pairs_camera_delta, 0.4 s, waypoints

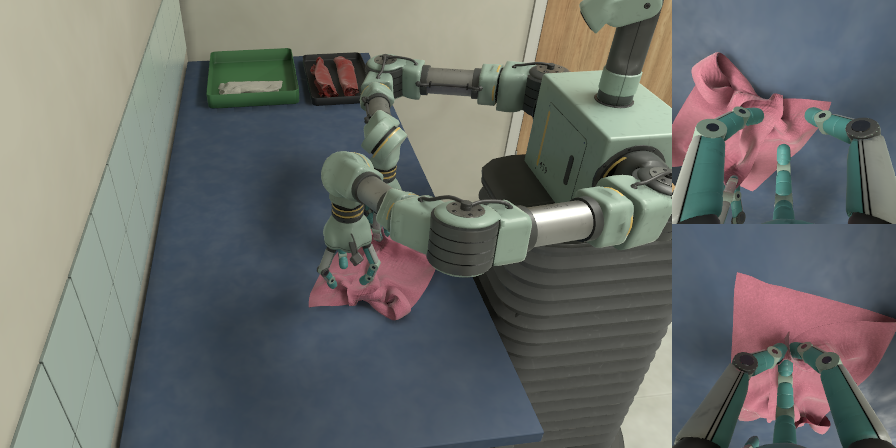R 97 18 1346, 0 79 61, 73 41 -54, 2, tips 0 -4 148, 8 9 149, -9 7 147. L 22 101 1190, 0 80 61, -77 39 -51, 53, tips 0 35 146, 29 -18 147, -30 -17 147. Base. Camera 874, 0 -80 -61

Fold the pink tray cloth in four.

R: position x=+34 y=+17 z=-22 rotation rx=+0.0 ry=+3.2 rz=+2.3 grip=+21 thumb thumb_x=+0 thumb_y=+23 thumb_z=-14 index index_x=-29 index_y=-21 index_z=-23 middle middle_x=+23 middle_y=-15 middle_z=-18 | L: position x=-42 y=+11 z=+12 rotation rx=+0.0 ry=-3.3 rz=-2.2 grip=+3 thumb thumb_x=+0 thumb_y=+1 thumb_z=+0 index index_x=+2 index_y=-1 index_z=+0 middle middle_x=-2 middle_y=+0 middle_z=-1 | base forward=+0 left=+0 turn_left=+0.0
